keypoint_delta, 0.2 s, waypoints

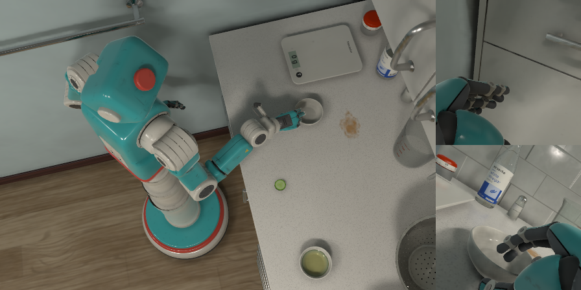R 135 1260 551, 38 79 49, 88 -47 8, 24, tips 10 14 82, 15 48 83, 4 48 82, -6 26 44, -14 26 40. L -242 1429 630, 76 45 -48, -50 -7 -86, 63, tips 10 8 81, 14 -69 82, 3 -70 83, -8 -70 80, -19 -69 68. Camera 2201, -7 94 34, 100 7 0

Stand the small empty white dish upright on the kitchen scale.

R501508503497501499505497500t500501500i500500500m500501501r500500500l500500499 L500500500
